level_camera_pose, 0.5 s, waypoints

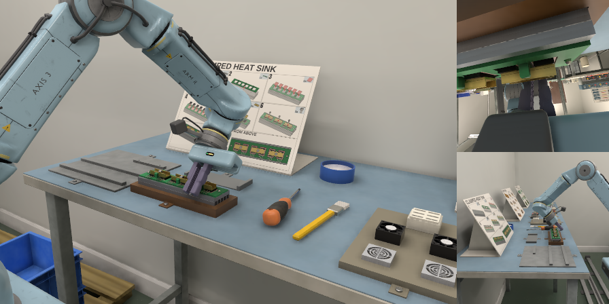R -70 290 729, -37 75 -55, 83 0 -56, 8. Base. Camera 335, 0 28 96, 100 -2 0
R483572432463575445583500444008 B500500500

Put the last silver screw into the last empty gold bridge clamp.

R483573434466579449583500444005
